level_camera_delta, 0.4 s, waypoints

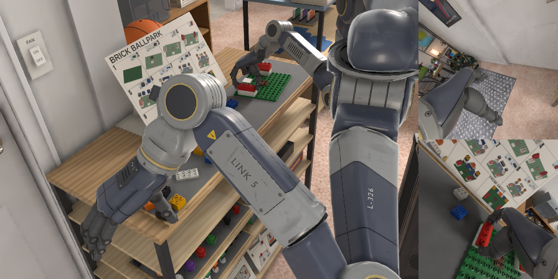R 73 707 1238, 1 100 0, -90 1 43, 60, tips 15 8 124, 24 83 125, 6 83 124, -10 43 56, -22 42 51. L -155 460 396, 0 100 0, 95 0 31, 96, tips 15 12 123, 21 -106 124, 4 -106 125, -13 -107 122, -28 -104 102. Base. Camera 755, -5 60 80, 100 9 0

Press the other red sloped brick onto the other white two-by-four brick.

R501501499500500499519t500489499i500513500m500515500r500500503l501498502 L501500499500500500500
